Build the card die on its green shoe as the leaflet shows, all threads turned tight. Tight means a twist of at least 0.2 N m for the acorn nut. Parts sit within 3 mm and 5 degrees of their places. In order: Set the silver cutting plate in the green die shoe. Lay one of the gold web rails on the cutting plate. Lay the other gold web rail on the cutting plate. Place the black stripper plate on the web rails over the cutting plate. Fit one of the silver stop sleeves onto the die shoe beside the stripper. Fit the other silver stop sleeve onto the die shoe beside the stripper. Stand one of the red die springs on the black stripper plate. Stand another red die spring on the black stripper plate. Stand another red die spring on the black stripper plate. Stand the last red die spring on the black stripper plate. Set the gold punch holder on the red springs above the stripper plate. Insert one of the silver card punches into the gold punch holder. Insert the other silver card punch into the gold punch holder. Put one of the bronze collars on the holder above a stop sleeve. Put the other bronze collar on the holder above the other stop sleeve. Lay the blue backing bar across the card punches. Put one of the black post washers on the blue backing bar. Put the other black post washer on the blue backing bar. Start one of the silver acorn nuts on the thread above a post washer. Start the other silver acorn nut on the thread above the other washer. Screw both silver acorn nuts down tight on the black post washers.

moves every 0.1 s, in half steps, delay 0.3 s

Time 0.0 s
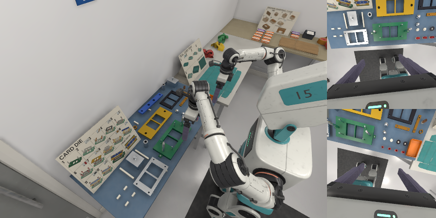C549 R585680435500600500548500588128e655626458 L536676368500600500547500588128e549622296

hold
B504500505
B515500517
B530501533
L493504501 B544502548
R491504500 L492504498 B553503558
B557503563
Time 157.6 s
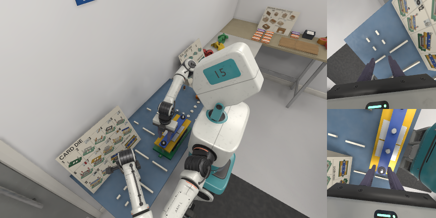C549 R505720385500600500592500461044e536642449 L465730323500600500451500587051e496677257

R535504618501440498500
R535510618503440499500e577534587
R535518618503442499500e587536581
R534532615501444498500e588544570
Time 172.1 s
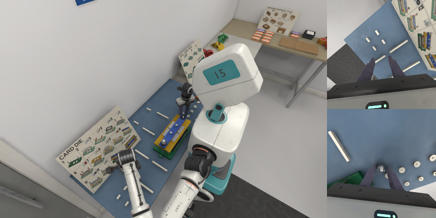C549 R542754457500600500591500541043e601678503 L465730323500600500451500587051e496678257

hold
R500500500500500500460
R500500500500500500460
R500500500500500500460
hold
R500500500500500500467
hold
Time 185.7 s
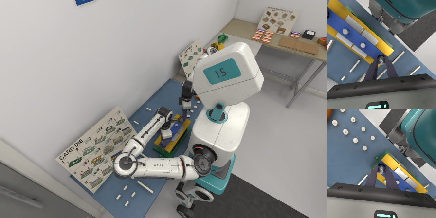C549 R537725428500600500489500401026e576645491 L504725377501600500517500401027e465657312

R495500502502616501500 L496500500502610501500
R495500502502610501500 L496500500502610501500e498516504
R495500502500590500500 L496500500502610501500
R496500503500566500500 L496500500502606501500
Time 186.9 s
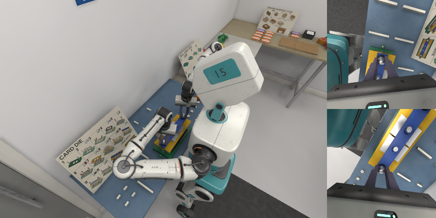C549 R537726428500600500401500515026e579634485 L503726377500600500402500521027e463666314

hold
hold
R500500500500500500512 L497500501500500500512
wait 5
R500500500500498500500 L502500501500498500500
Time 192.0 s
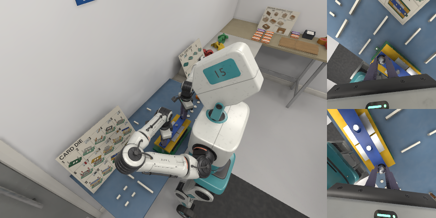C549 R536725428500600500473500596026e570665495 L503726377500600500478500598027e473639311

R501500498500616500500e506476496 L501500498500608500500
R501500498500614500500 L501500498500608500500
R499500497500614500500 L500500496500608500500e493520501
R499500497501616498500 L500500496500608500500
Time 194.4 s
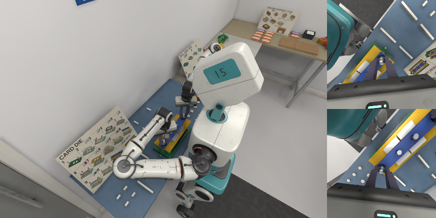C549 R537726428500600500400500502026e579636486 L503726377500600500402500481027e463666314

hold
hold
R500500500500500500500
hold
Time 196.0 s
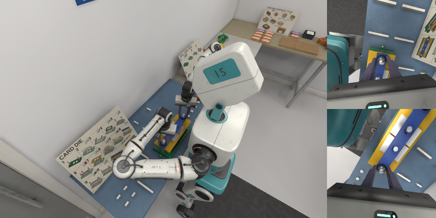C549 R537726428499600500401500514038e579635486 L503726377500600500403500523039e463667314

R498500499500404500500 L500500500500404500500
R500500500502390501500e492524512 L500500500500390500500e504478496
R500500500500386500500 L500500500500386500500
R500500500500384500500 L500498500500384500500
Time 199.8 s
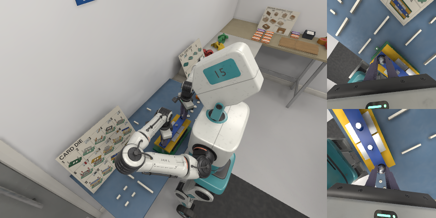C549 R536726428500600500463500593026e570666495 L503726377500600500471500596027e473639311

R500500500500610500500 L501500498498612499500e488524501
R500500500500614500500e506478496 L501500498498616499500
R500500500501616498500 L499500497500616500500
R499500497501616498500 L499500497500616500500
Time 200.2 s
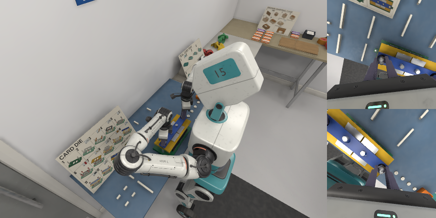C549 R536726428500600500511500599026e570664495 L503726377500600500519500598027e471643311

R499500497501614498500e504478496 L499500497499616502500e490522502
R499500497500614500500 L499500497499616502500
R499500497500616500500 L499500497499618502500e492518503
R497500496500616500500 L497500496499618502500
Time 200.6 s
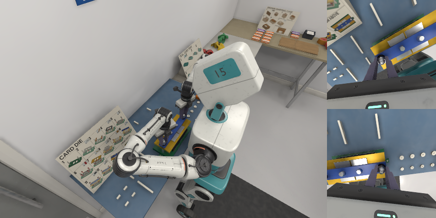C549 R536726429500600500583500556026e572660495 L503726377500600500587500549027e468648311

R497500496500616500500e504476493 L497500496499616502500
R497500496500614500500 L497500496499616502500
R495500497500614500500 L497500496499616502500e493518501
R495500497500616500500e503474490 L497500496499616502500
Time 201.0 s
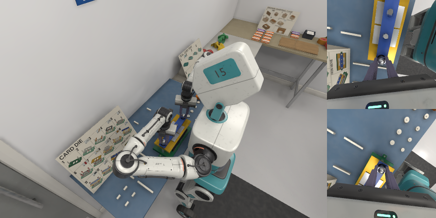C549 R537726429500600500596500472026e574655494 L503726377500600500593500464027e467653311

R495500497500616500500 L497500496499616502500
R495500497500616500500 L496500498500618500500
R494500499500616500500e505474489 L496500498500618500500e496516500
R494500499500616500500 L496500498502616501500
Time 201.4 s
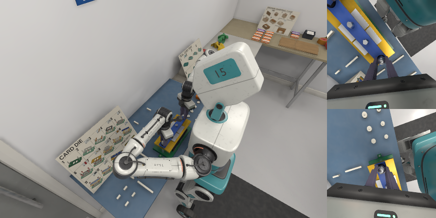C549 R537726428500600500541500409026e575650493 L504726377501600500533500406027e465657312

R494500499500614500500 L496500498502616501500
R495500502500614500500e504470487 L496500498500616500500e499518502
R495500502500616500500 L496500498500616500500
R495500502500616500500 L497500501500616500500
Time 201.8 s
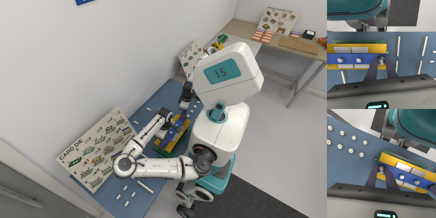C549 R537726428500600500456500410026e576645491 L504726377500600500449500414027e464661313

R495500502500600500500 L497500501500602500500e497514501
R496500503500576500500 L498500499500578500500
R496500503500548500500e503482490 L498500499500546500500
L498500499500520500500
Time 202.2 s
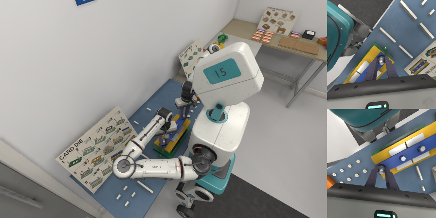C549 R537726428500600500403500476026e578639488 L503726377500600500401500484027e463666314

hold
hold
R500500500500500500500
hold
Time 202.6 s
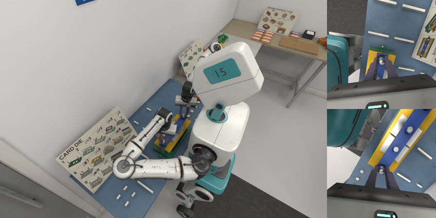C549 R537726428500600500401500514026e578635486 L503726377500600500403500523027e463667314

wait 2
R500500500500498500512 L498500499500498500512
hold
R500500500500500500500
hold
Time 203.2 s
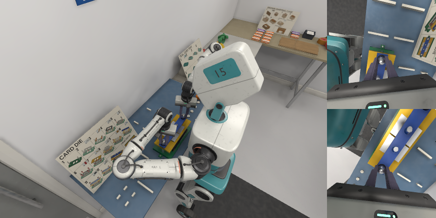C549 R537726428500600500401500515026e578635486 L503726377500600500403500524027e463667314

hold
hold
R499500502500498500500 L501500503500496500500
R497500501500478500500 L501500503500478500500
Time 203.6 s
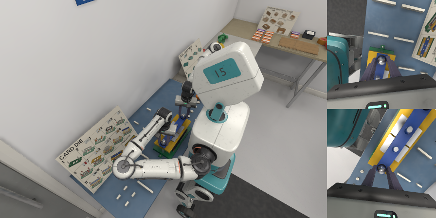C549 R537726428500600500401500514038e578635486 L503726377500600500403500523039e463667314

R497500501500452500500 L500500500500454500500
R499500502500422500500 L500500500500422500500
R500500500500400500500 L500500500500398500500e503482495
R500500500500388500500 L500500500500388500500
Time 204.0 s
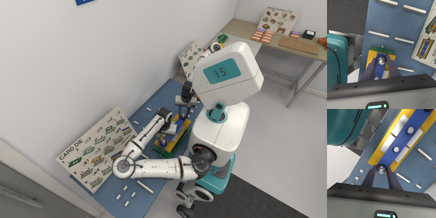C549 R536726428500600500400500508038e578636487 L503726377500600500401500516039e463667314

R500500500500384500500e495522511 L500500500500386500500
R500500500499384502500 L500500500500386500500
R500500500499386502500 L500498500500384500500e505476494
R500500500500386500500 L500500500500384500500
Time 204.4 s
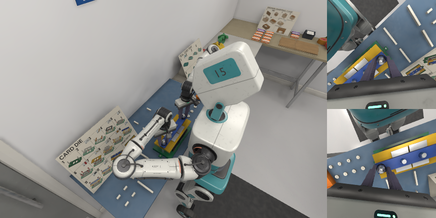C549 R536726428500600500419500441038e576642489 L503726377500600500414500449039e463664313

R500500500500386500500 L500500500500386500500
R500500500500384500500e495520506 L500500500500386500500
R500500500500384500500 L500500500500384500500
R500500500500386500500 L500500500500384500500e507476499
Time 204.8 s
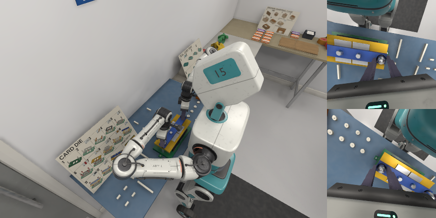C549 R536726428500600500493500400038e575647492 L503726377500600500484500401039e464660312

R500500500500386500500 L500500500500386500500
R500500500499384502500 L500500500500386500500
R500502500500384500500e496518504 L501500498498384499500e508478497
R500502500500386500500 L500500500500384500500
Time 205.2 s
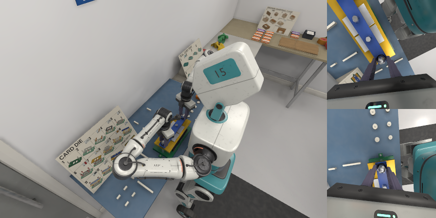C549 R536726428500600500572500430038e574652493 L503726377500600500566500425039e466656312

R500500500500386500500 L500500500500386500500
R500500500500384500500e494518504 L500500500500386500500e510476498
R500500500500384500500 L500500500500384500500
R500500500500386500500 L500498500500384500500
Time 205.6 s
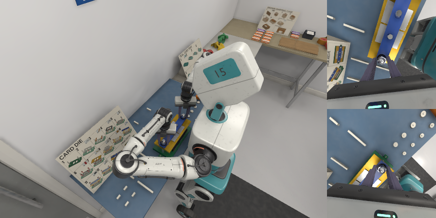C549 R536726428500600500599500510038e572657494 L503726377500600500600500502039e467651311

R500500500500386500500e493516501 L500500500501386498500e511476496
R500500500500384500500 L500500500501386498500
R500500500500388500500 L500500500500388500500
R500500500500408500500 L500500500500406500500
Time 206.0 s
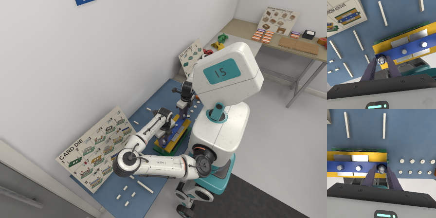C549 R536726428500600500556500583038e571661495 L503726377500600500563500578039e469646311

R500500500500432500500e498504499 L500500500500432500500e511480501
R500500500502462501500 L500500500500462500500
R500500500502486501500
R500500500500498500500 L500500500
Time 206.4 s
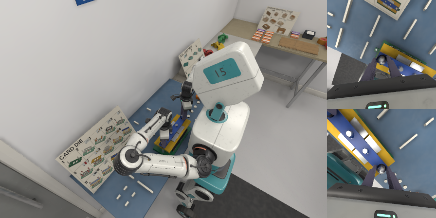C549 R536726428500600500480500598038e570665495 L503726377500600500488500599039e471642311

hold
R500500500500502500461 L500500500500500500461
hold
R500500500500500500500 L500500500
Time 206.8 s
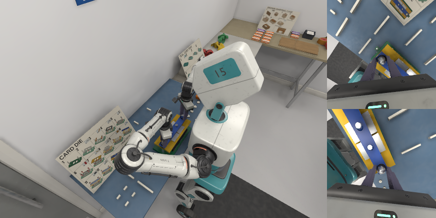C549 R536726428500600501462499593038e570665495 L503726377500600500471500596039e472640311

hold
hold
hold
R500500500500502500500 L501500498500504500500
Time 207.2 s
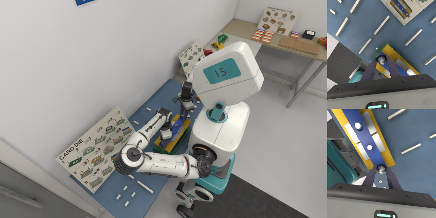C549 R536726428500600500463500593027e570665495 L503726377500600500471500596036e472640311

R500500500500520500500 L501500498500520500500
R500500500500542500500 L501500498500544500500
R500500500500570500500 L501500498500572500500
R500500500500594500500 L501500498500594500500
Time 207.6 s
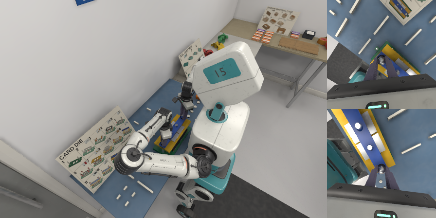C549 R536726428500600500465500594026e570665495 L503726377500600500474500597027e472640311

R500500500500602500500e507480499 L501500498500604500500e491520500
R500500500500604500500 L501500498500606500500
R501500498500606500500 L502500496500608500500
R501500498500606500500e505482498 L502500496500608500500e491520500
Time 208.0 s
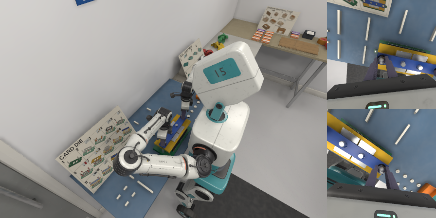C549 R536726428500600500522500597026e570664495 L503726377500600500531500595027e470644311

R499500497500604500500 L500500496500608500500
R499500497500604500500 L500500496500608500500
R499500497500604500500e504480496 L500500496500608500500e494520499
R497500496500604500500 L498500495500606500500
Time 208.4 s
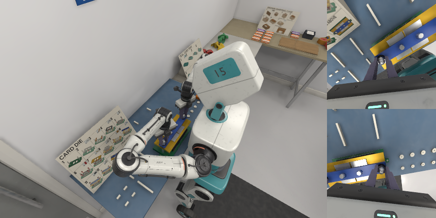C549 R536726429500600500580500560026e572659495 L503726377500600500585500553027e468648311

R497500496500606500500 L498500495500606500500
R497500496500606500500e504478493 L498500495500608500500e496518500
R497500496500604500500 L498500495500608500500
R496500496500604500500 L496500496499608502500
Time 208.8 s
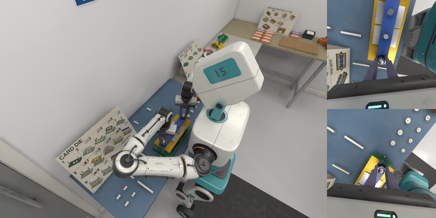C549 R537726429500600500597500476026e573656494 L504726377500600500594500466027e466653312

R495500497500606500500e504478493 L496500496499606502500e493516501
R495500497500606500500 L496500496500604500500
R495500497500604500500 L495500497500588500500
R494500499500602500500e504476491 L495500497499566502500
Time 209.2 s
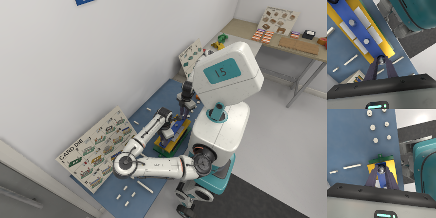C549 R537726428500600500551500414026e574652493 L504726377501600500540500408027e465657312

R494500499500586500500 L495500497499546502500
R494500499500564500500 L495500497500534500500
R493500501500544500500 L495500497502530501500e503498495
R493500501500532500500 L494500499501530503500
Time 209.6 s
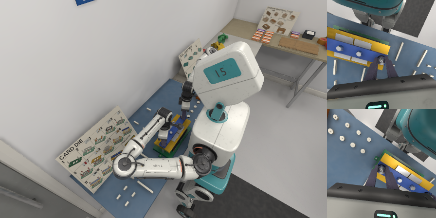C549 R537726428500600500477500403026e575646492 L504726377501600500482500402027e464661313

R493500501500528500500 L496500500499530502500
R495500502500528500500 L496500500499528502500
R495500502500528500500 L496500500500528500500
R495500502500526500500 L496500500500530500500
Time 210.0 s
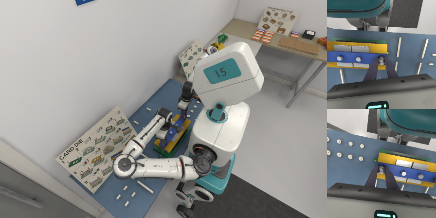C549 R537726428500600500447500415026e576644491 L504727377501600500461500408027e464661313

R495500502500526500500 L496500500499530502500
R495500502500526500500 L496500500499530502500
R495500502500520500500e503488495 L496500500500524500500
R500500500500498500500e500500500 L500500500500498500500
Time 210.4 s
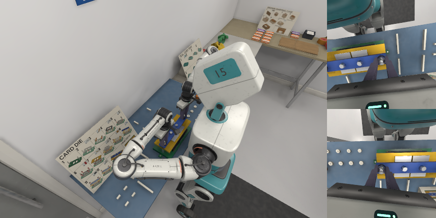C549 R537726428500600500430500428026e576643490 L504727377501600500443500418027e464662313

L500500500500492500500
R499500502500496500500
hold
hold
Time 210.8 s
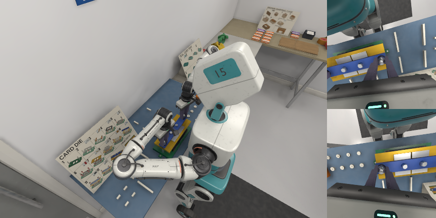C549 R537726428500600500425500434026e577642490 L504727377500600500437500423027e464663313

R498500499500512500500
R498500499500524500500
R498500499500528500500
R498500499500528500500
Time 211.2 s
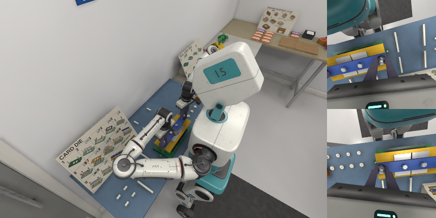C549 R537726428500600500424500434026e576643490 L504727377500600500437500423027e464663313

R498500499500528500500
R498500499500528500500
R498500499500530500500
R498500499500530500500
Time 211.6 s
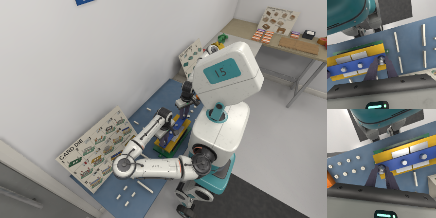C549 R537726428500600500413500451026e577642490 L504727377500600500437500423027e464663313

R498500499500530500500
R498500499500530500500
R498500499500530500500
R498500499500530500500
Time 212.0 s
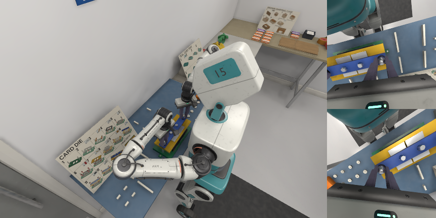C549 R537726428500600500404500471026e577641489 L504727377500600500437500422027e464663313

R500500500500494500500 L500500500500500500500
hold
hold
hold
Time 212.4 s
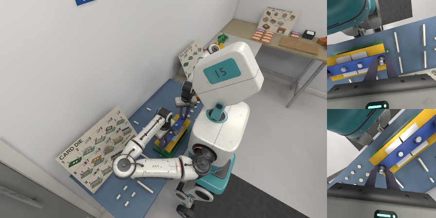C549 R537726428500600500401500487027e577639488 L504727377500600500437500422027e464663313

hold
R499500502500500500533 L500500500500500500533
hold
hold
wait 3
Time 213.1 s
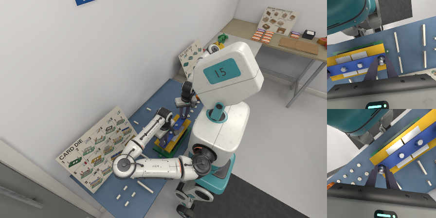C549 R537726428500600500402500481032e577640489 L504727377500600500437500422027e464663313

R501496498 L500496500
R500480500 L500480500
R503460504 L497462496
R511444519 L487446480
